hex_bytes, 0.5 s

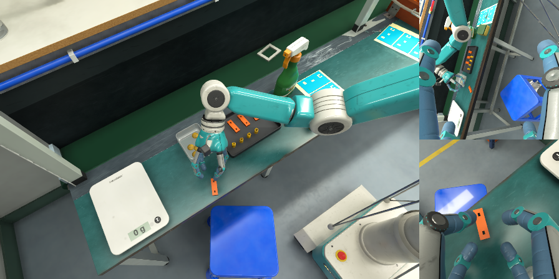R -35 617 233, -10 78 -62, -60 45 66, 43, tips 0 -28 123, 28 0 123, 0 28 123, -29 0 123. L 376 388 -171, -10 47 88, 97 24 -2, 126, tips 0 73 123, 73 0 123, 0 -73 123, -73 0 123. Camera 683, -5 88 48, 100 6 0

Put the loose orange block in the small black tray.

75E7899C299770B589A8C800800800800800800800800800800800800800800800800800800000800800800800800800800800800800800800
